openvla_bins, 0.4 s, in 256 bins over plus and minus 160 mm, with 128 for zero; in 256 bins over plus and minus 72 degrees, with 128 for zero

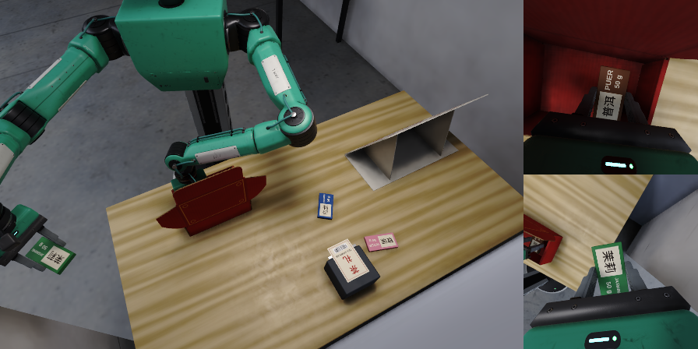R -483 181 689, 25 62 74, -41 76 -50, 51. L -221 97 1065, 16 73 67, -90 39 -21, 51. Base. Camera 1777, -3 -55 -83

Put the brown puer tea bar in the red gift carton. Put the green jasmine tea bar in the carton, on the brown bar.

128 128 128 128 128 128 105 129 143 151 128 128 128 104 128 128 128
